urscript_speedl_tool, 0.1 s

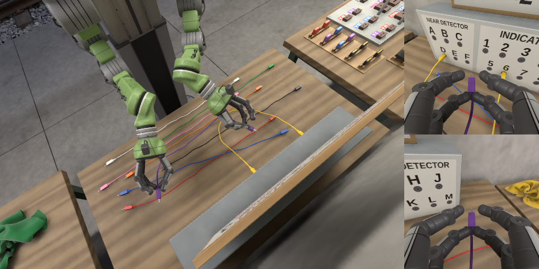R -191 556 102, 12 48 -87, -96 -17 -22, 20, tips 18 -18 146, 18 18 146, -18 9 144, -18 -9 144. L 92 555 307, 72 50 -47, -54 0 -84, 20, tips 18 18 147, 18 -18 147, -18 -8 145, -18 9 145. Base. Camera 710, -9 90 43, 100 10 0

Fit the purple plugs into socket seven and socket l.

speedl(in_tool([0.041, -0.117, 0.039, 0.57, 0.08, -0.41]), a=5) # right
rq_move(215) # right
set_thumb([0.000, 0.000, 0.000]) # right
set_index([0.000, 0.000, 0.000]) # right
set_middle([0.000, 0.000, 0.000]) # right
set_ring([0.000, 0.000, 0.000]) # right
speedl(in_tool([0.012, 0.216, 0.031, -0.57, 0.01, 0.29]), a=5) # left
rq_move(214) # left
set_thumb([0.000, 0.000, 0.000]) # left
set_index([0.000, 0.000, 0.000]) # left
set_middle([0.000, 0.000, 0.000]) # left
set_ring([0.000, 0.000, 0.000]) # left
set_base([0.000, 0.000, 0.00])
